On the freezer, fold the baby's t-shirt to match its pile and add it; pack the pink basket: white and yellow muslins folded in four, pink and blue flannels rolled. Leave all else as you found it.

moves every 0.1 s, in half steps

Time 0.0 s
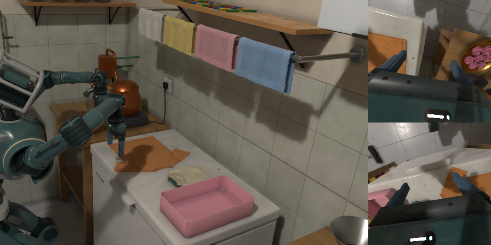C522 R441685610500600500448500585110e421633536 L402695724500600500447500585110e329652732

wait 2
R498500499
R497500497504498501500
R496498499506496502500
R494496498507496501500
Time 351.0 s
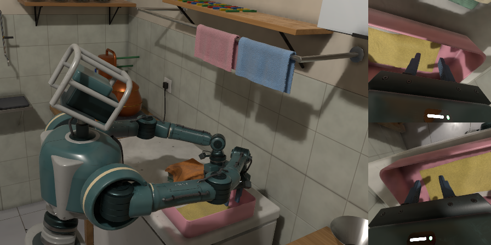C522 R564715568496600502415498448046e537653499 L552715588509598482585502553045e472653604

hold
hold
hold
hold
R502506501 L502506501502500501500
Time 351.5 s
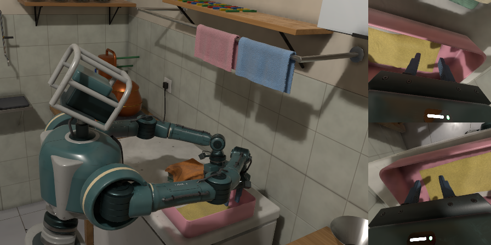C522 R564715568497600502415498448046e537653499 L552715588509598482585502553045e472653604

R504514501498500499500 L502512504503500503500
R504518501 L502518504503500503500
R504518501 L501518506503500503500
R504520501498498499500 L502516504503500503500
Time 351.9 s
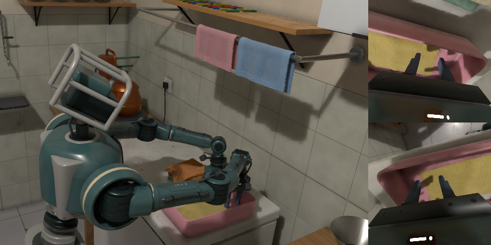C522 R565719568497600501415498448046e536655500 L552719589507598484585502553045e474655601

R502520501 L502516501504500501500
R502518501 L500518503504500501500
R503516500 L500518503
R503518500 L502516501
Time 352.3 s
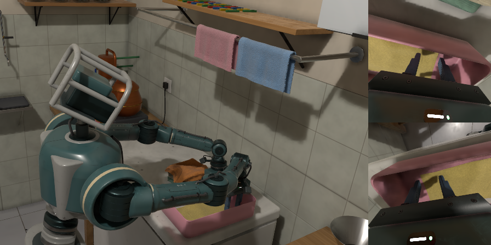C522 R566723568498600500415498447046e535657501 L552722590506599487585502553045e475657599

R501518498 L500516500
R500510500
hold
hold
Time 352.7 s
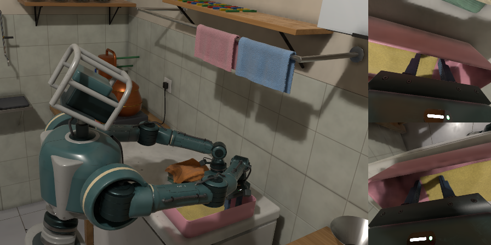C522 R566725568498600500415498447046e535659502 L552724590506599487585502553045e475658599

L500500500
R500500500
R500502500 L500504500
R500506500 L500506500
R500508500 L501508498
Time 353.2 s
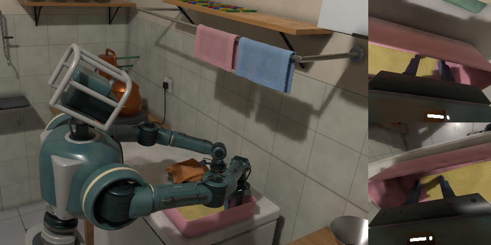C522 R566726568498600500415498447046e535659502 L552725590506599487585502553045e475658599

R500508500 L501508498
R500508500 L500508500
R500510500
hold
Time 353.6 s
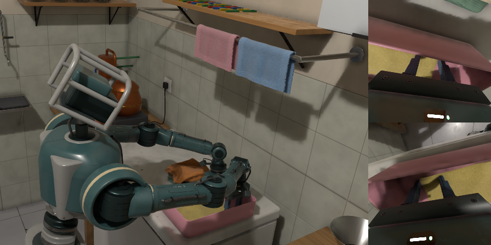C522 R566726568498600500415498447046e534659502 L552726590506599487585502553045e475659598

hold
R500510500500500500497
hold
hold
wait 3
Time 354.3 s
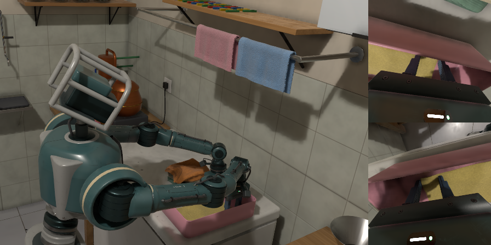C522 R566727568497600500415498447043e534659502 L552726590506599487585502553045e475659598

R500510500501500498503
hold
hold
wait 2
R500510500499500502500 L501510498500500503500
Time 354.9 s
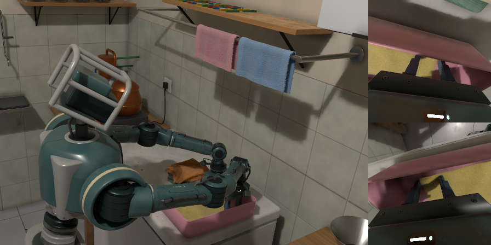C522 R566726568498600501415499447046e535659502 L552726590506599487585502553045e475659598

hold
R500510500500502503500 L500508500
R500510500500502503497 L500508500499502502500
hold
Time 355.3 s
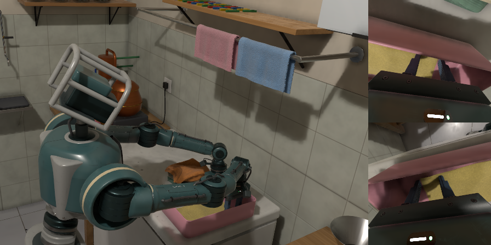C522 R566727568496600500415497448043e534660503 L552726590505599487585502553045e476659597

hold
L501510498
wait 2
R502510501500498500503
R502512501499498502500
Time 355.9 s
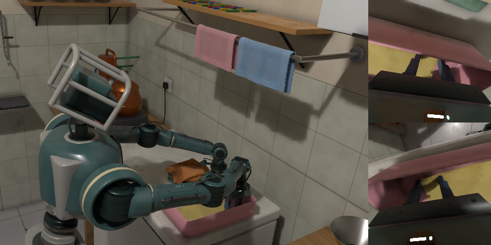C522 R566727568496600500415497448043e534660503 L552726590505599487585502553045e476659596

L500508500
R500510500499500502500
R500510500499500502497
R501510498499500502509
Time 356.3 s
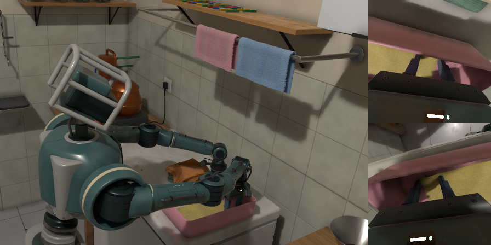C522 R566727569496600499415496447043e533660504 L552726590505599487585502553045e476659596

hold
hold
R500510500502500501500
hold
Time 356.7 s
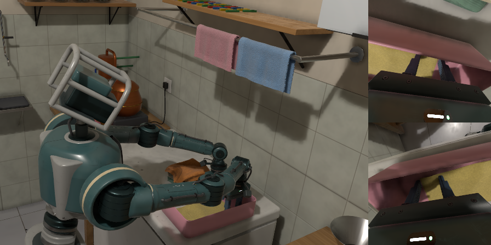C522 R566727568496600499415496447044e533660504 L552726590505599487585502553045e476659596

hold
hold
hold
R498510499497500500495 L500510497500500500495
L497510497
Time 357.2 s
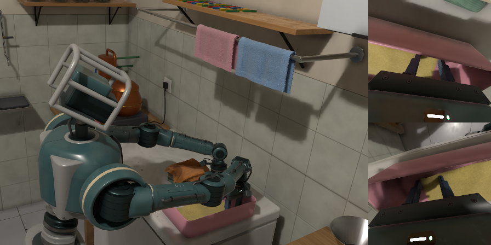C522 R566727568495600499415496447044e533660504 L552726590505599487585502553045e476659597

R497510497499500502494 L495508496499500502493
R495510496 L495508496
R495510496502500501495 L497508497500500500495
R494510495 L494508498
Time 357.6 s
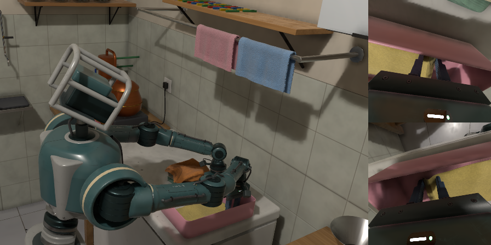C522 R565727568495600499415495447029e534660503 L552726589505599487585502553029e475659598

R495510496499500502495 L494510498499500502495
R494510495 L494510498
R495510496499500502496 L496510499499500502495
R494510495 L494508498
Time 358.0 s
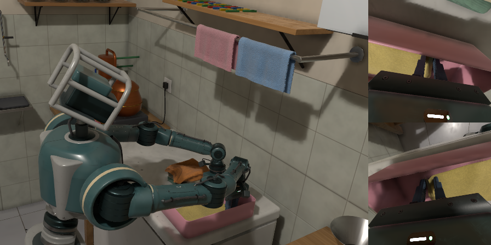C522 R564727567495600498415495447020e534660502 L551726588505599486585503553020e474659600

R495510496499500502494 L494510498499500502495
R495510496 L494510498
R495510496499500502496 L496508499499500502496
R494510495 L494508498
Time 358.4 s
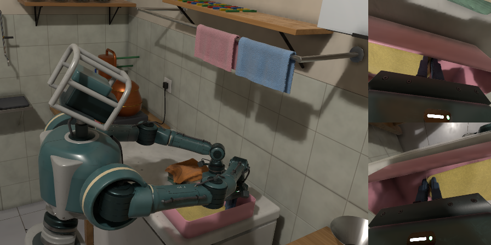C522 R563727567494600498415494447010e535660501 L549725588504599486585504553010e474659601

R495510496499500502497 L495510496500500500497
R494510495 L494510498
L494508498
R497510495
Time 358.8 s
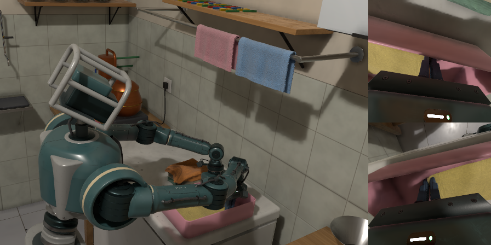C522 R562726566494600497415494447006e535660500 L549725587504599486585504553005e473658602

L497510497
R498510496500500503490
hold
L497508500
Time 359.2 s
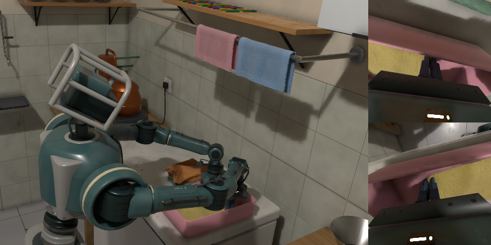C522 R562726566493600498415493447004e536660500 L548725587504599486585504553005e473658603

hold
L499510502
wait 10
R498512499
hold
R500510497
hold
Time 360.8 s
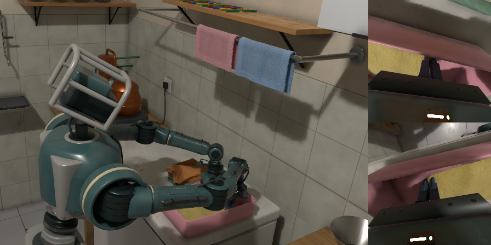C522 R562726566493600498415493447004e536660500 L548725587504599486585504553005e472658603

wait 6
R498512499
hold
hold
R500510497
hold
hold
hold
hold
hold
R500512500
hold
hold
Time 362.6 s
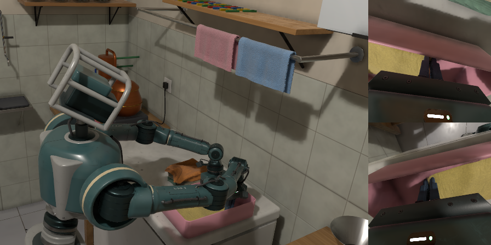C522 R562726566493600498415493447004e536660500 L548725587504599486585504553005e472659603

R500510497
hold
hold
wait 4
R500512500
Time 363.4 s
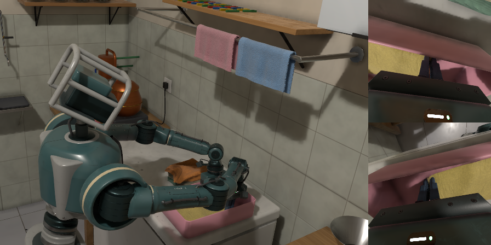C522 R562726566493600498415493447004e536660499 L548725587504599486585504553005e472658603

hold
hold
R501510498
L500510500
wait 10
R500504500 L499502502
